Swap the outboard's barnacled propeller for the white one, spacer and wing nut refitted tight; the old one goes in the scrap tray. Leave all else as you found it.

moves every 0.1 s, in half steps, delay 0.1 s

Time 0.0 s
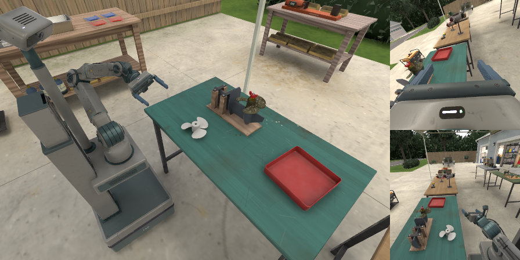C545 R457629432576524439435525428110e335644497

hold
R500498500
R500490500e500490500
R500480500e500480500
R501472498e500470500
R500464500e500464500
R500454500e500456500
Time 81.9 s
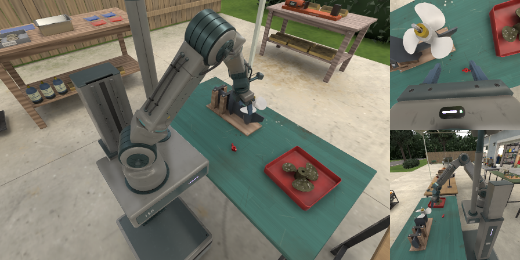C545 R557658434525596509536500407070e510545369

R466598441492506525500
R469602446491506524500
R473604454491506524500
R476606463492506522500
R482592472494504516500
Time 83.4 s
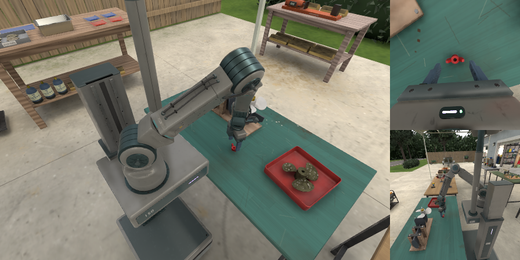C545 R547700419500600500529500404070e530568373

R500542500
R500530500
R498516499
hold
hold
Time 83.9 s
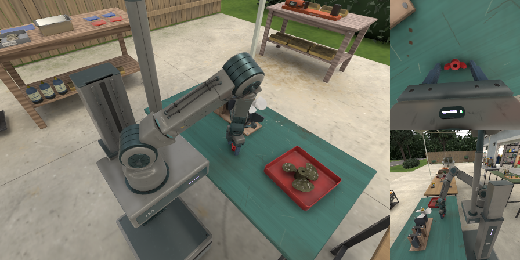C545 R547706419500600500529500404070e532572376

R500500500500502500475
R500500500
hold
hold
R501496498
R500480500500500500495
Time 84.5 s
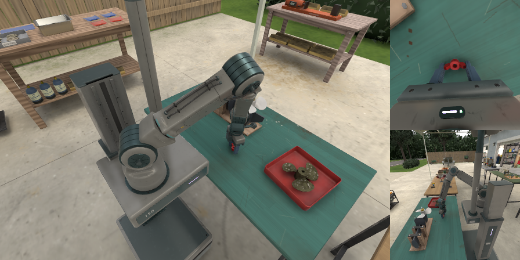C545 R547706419500600500528500404049e532572376

R500458500
R502428504500508500500
R505406509500516500500
R510394519500528500500
R512394526499536502500
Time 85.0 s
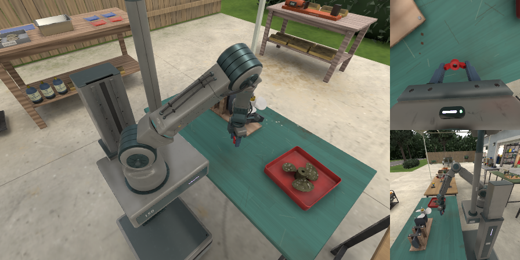C545 R548688421501600500517500402049e525561370

R516398534499540502500
R519400539500540500500
R523402545500540500500
R526406550500540500500
R531412557500540500500
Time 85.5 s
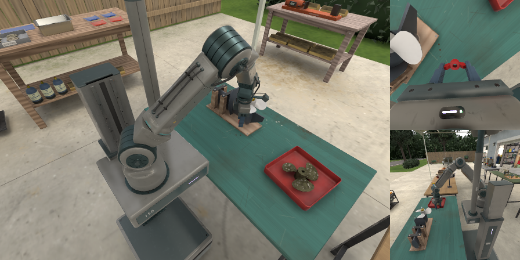C545 R554662431500600499482499402049e517552370

R534416562500540500500
R537422569500540500500
R540432574501540498500
R545444581501540498500
R547458585501538498500
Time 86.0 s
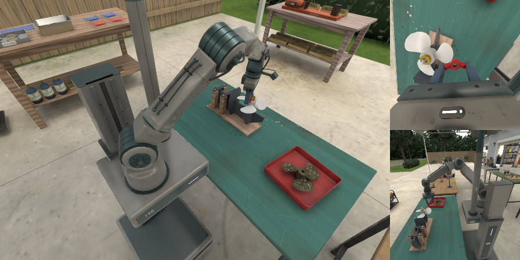C545 R564643449500600500449500414049e517555381

R548482583500532500500
R543504577500524500500
R529524553
R515530526501504498500
R505520504
